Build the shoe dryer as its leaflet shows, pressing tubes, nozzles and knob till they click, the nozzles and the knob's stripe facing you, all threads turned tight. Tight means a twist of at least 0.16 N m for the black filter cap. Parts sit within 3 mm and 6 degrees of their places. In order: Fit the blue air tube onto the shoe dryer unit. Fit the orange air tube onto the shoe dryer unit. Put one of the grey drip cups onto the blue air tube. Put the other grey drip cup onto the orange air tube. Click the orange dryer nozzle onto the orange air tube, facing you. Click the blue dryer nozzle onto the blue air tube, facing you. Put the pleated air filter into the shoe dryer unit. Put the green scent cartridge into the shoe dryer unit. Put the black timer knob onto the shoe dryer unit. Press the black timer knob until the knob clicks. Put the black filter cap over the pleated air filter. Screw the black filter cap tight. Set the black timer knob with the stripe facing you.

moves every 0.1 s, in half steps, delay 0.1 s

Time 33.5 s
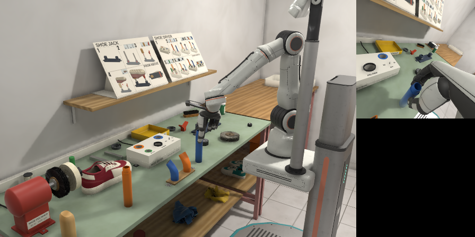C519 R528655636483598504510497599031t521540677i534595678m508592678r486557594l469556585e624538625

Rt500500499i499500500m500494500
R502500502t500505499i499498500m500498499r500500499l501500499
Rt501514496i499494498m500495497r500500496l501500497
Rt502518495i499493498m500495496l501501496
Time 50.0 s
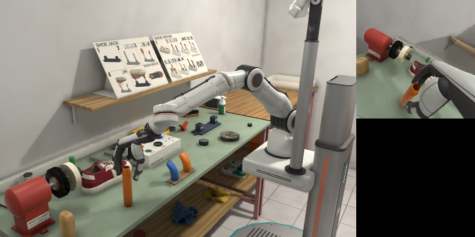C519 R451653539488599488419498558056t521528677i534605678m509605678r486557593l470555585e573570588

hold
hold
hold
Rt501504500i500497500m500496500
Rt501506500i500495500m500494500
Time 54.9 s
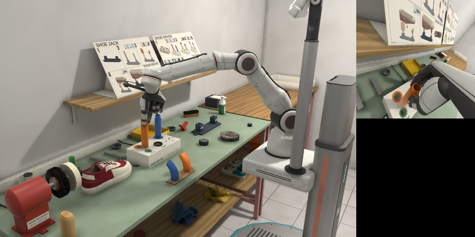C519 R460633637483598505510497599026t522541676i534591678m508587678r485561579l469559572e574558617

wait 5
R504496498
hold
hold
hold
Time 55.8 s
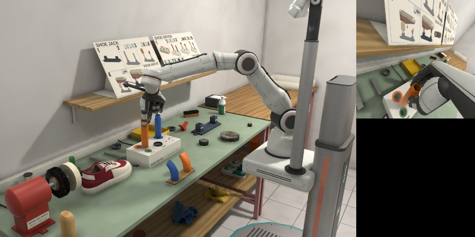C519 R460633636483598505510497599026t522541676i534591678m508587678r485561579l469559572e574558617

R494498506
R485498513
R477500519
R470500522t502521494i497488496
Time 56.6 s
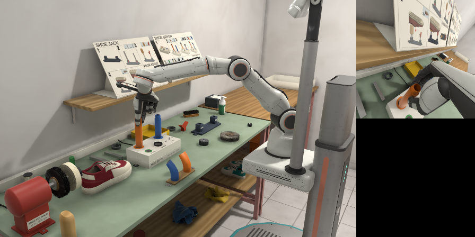C519 R452635642483598505510497599026t522541676i533591678m508587678r485561579l469559572e567565618

R504504504
R504506502
R504508502
R504506500
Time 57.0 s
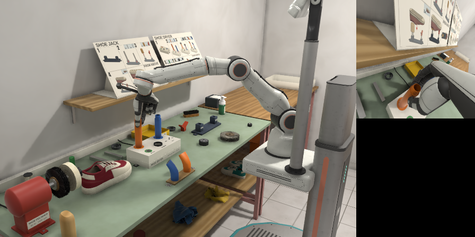C519 R452637643483598505510497599026t522541676i533591678m508587678r485561579l469559572e566565619

R504502500
hold
R502498500
hold
R502500500t502527492i498485496m500488495
R504508500t504543483i497477492m499480490r500500501l501499501
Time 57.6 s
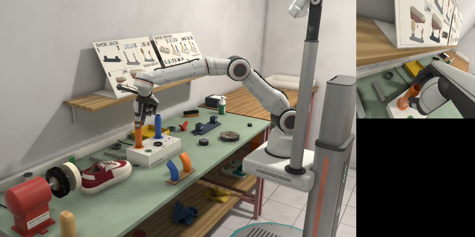C519 R451638643483598505510497599026t522541676i533591678m508587678r485561579l469559572e566565619

R504520500t505551478i496473490m499476488
R504530500t506552477i496471489m499475488
R504534500r500501499l500501499
R504532500
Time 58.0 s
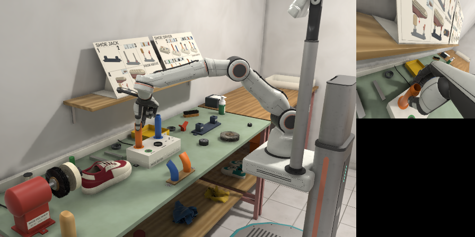C519 R452642643483598505510497599025t522542676i533591678m508587678r485561580l469559573e566566619

R504528500m499475487
R506528498
R506534498t506552476i496472490
R504534500
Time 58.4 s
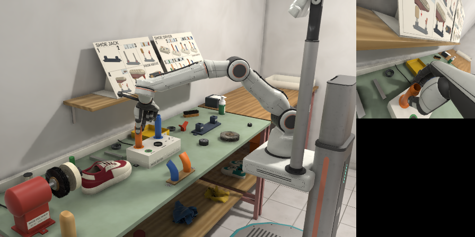C519 R452646643482598506510496599025t522543676i534590678m509587678r486561580l468560572e566566619

hold
R506532500
hold
R504530500
R504516500
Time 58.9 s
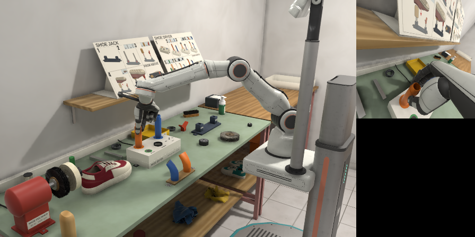C519 R452646643481598506510496599024t523543676i535591678m509587678r486561580l468560572e566566619

R506504500t503540484i496479493m499480491
R506500500t501514496i498492498m500493497
Rt500499500i500501500m500501500
Rt500499500i500501500
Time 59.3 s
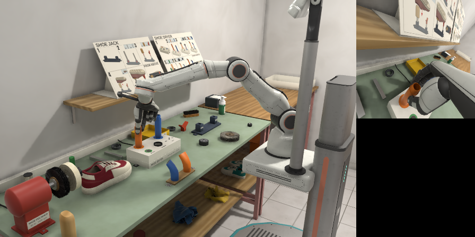C519 R452646643482598505510496599026t523542676i535592679m509587678r486561580l468560572e566566619

Rt500499500i500501500m500502500
Rt500498500i500501500m500502500
Rt499495500i499504500m500507500r500499502l500499502
Rt499489500i499510499m500512500r500500505l500500504
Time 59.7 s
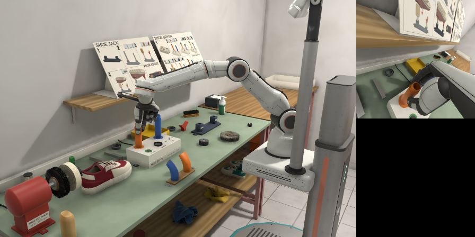C519 R452646643483598505510497599031t523540676i536595679m509590678r486561580l468560572e566566619

Rt498491500i498509499m500511500r500499506l501498505
Rt499495500i499504499r500499504l502497508
Rr500496506l501498505
Ri500499500r500497507l500500504
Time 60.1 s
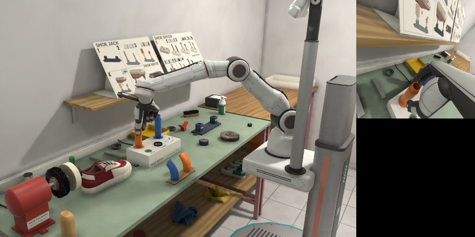C519 R452646643483598505510497599051t522531676i534603678m509602678r486560586l469557580e566566619

R502496500r500498505l500500502
R506488500r500500503l501500502
R514480501r500500502
R530476502500498500500l501499501
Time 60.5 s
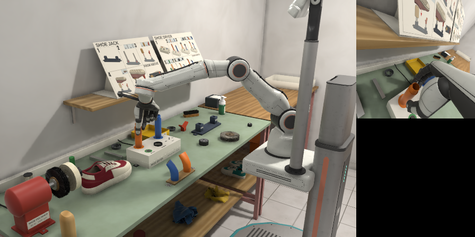C519 R453645643483598505510497599051t522530676i534602678m509602678r486557592l469557583e566566619

R544478501
R542486503500498502500l500499501
R530494504
R518500503
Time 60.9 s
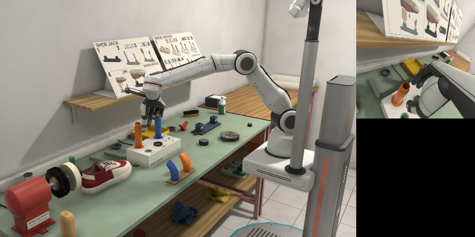C519 R460641643481598505509497600051t522530676i534602678m509602678r486557593l469556584e573558619

hold
Rl501500500
R502496500
hold
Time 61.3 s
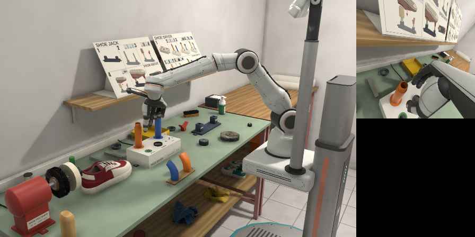C519 R461642643482598505509497600051t522530676i534602678m509602678r486557594l470555584e575557620

hold
Rt500499501i500502501m500499499
Rt499489502i498513503m499487492
Rt499473503i494529503m498465467
Rt500463499i492535499m499465447
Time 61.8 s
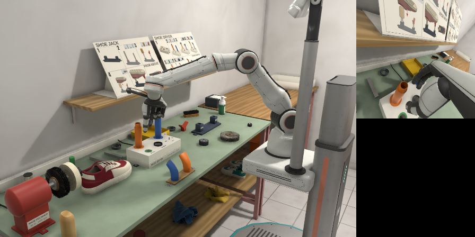C519 R461642643482598505509497600057t521524678i533611680m508593672r486557594l470556584e575557620

Rt501466496i492531495m500479447
Rm501494464
Rt500491498i496508498
Rm501499492
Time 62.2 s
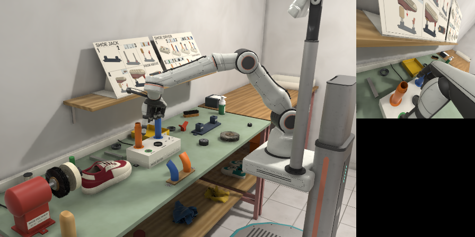C519 R461642643482598505509497600098t522486675i524648677m508563611r486557594l470556584e575557620

hold
hold
hold
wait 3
R514498503502500502500t500509501i499496501
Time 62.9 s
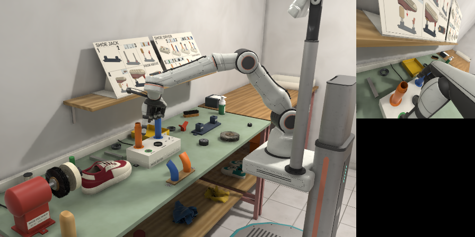C519 R461642643482598505509497600099t521484675i522647677m509562606r486557594l470556584e575557620

R528500506502498502500t500514501i499490501
R542502509502498502500t500516501i500487501
R549508511502498502500t500513500i500489500
R551512513500498502500t500513500i500490499
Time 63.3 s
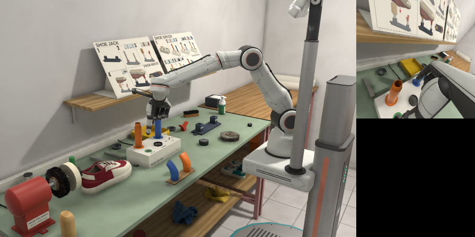C519 R467643645480598506508495600077t522500677i521634678m509562606r486557594l470555584e580554620

R551512517500498500500t500514500i500489500
R554516526500496500500t500514500i500488500
R562524536500496500500t500511500i500487500
R563530554500494500500t500503500i500489500
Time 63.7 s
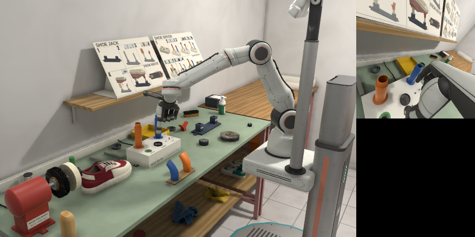C519 R479647649479598505505496600053t521517677i521620678m509562606r486557594l470555584e589548622

R557532576500494500500t500502500i500495500
R544530593500494500500t500498500
R527528602500492500500t500509499i501491499m500500498r500500499l500500499
R511524605500492500500t500501500i500499500m500499500r500500501l500500501
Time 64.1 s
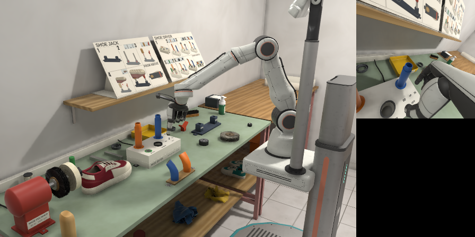C519 R489654667479598504500496600047t522519677i521612678m509562606r486557594l470555584e598544627

R503522608502494500500t500507500i500493500m500500499r500500499l500500499
R499520608502494500500t500498500i500504500m500500501r500500501l500500501
R499520606502494502500i500503500
R503520608504494502500t500497500
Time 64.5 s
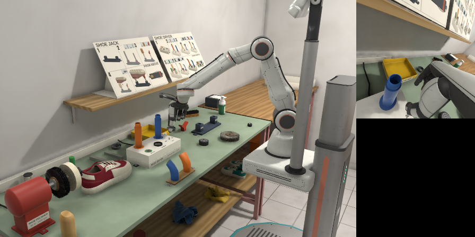C519 R489659690479598502494497600040t522524676i522608678m509562605r486557594l469555584e596545634

R507524609504494502500
R511524607504492502500
R517526605504492502500
R521530604502494502500
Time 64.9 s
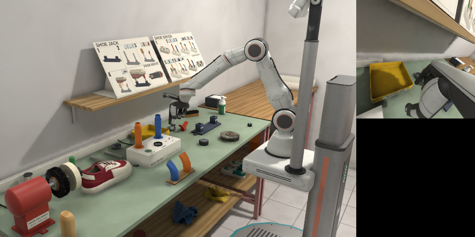C519 R491665713478598501487496599043t521522676i522611678m509562606r486557594l469555585e593547643

R523532602502496500500
R522530596502496500500
R520526588500498500500
R516520565500500500500
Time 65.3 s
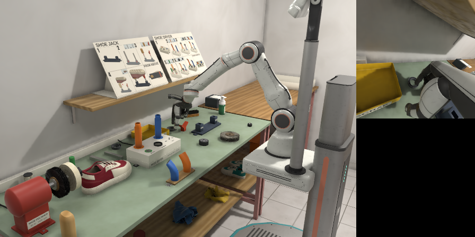C519 R496673735479598500483497598043t521522676i522611678m509562606r486557594l469555585e590552654

R509512541500500500500
R503502520
hold
hold
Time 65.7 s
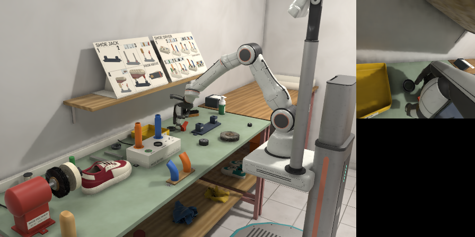C519 R498675743479598498483498598044t521522676i522611678m509562606r486557594l469555585e588555660

hold
hold
hold
hold
hold
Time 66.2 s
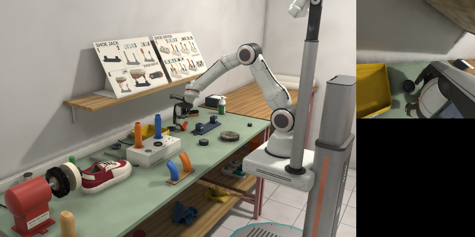C519 R497675743479598499483497598044t521522676i522611678m509562606r486557594l469555585e588555659

R500498498
hold
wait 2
R497502508500500496500
R491506517503500492500
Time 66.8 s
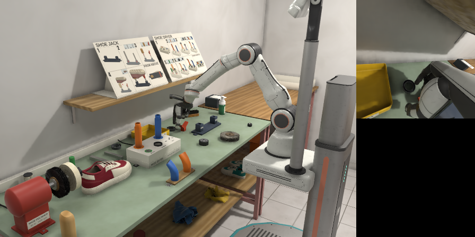C519 R497675742479598499483497598044t521522676i522611678m509562606r486557594l469555585e588555659

R480516527503500488500
R474522532503500486500
R476524524503500488500
R483522515503500492500
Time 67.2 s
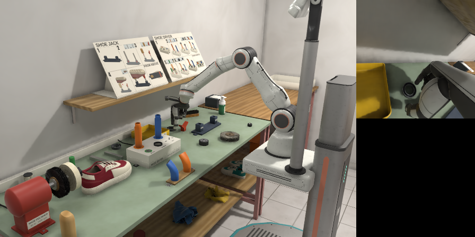C519 R494679748487599500483498598044t521522676i522611678m509562606r486557594l469555585e582561663

R490520505
R494516502
hold
hold
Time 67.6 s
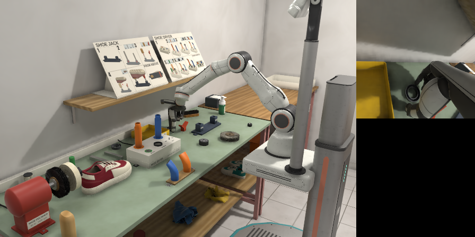C519 R491683750491600501483497598044t521521676i522611678m509562606r486557594l469555585e578566666

hold
Rt501507500i500495500
R502504498t501513500i500489500
Rt501514500i500488500
Rt501512500i500488500
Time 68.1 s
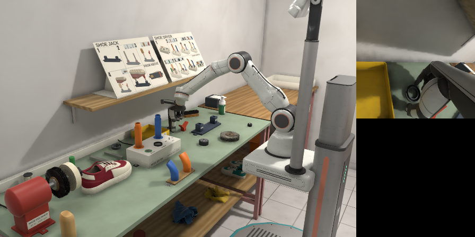C519 R490683750491600501483498598038t520524676i522606678m509562606r486557594l469555585e578566666

Rt501501500
Rt501507499i500494499m500500498r500500498l501500498
Rt502515497i502487497m500499495r500500496l501501496
Rt502523495i502482495r500500496
Rm500500495r500500496l501501496
